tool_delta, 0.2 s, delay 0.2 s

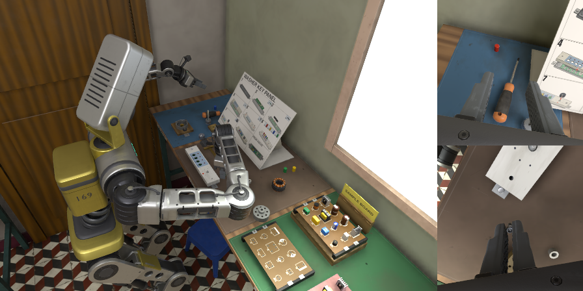R 22 855 841, 0 100 -1, 26 1 97, 7. L -83 732 1358, 72 59 37, 45 1 -89, 40. Base. Camera 932, 0 64 77, 100 0 0

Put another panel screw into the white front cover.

R522506503500500401493 L500500500 B500500500
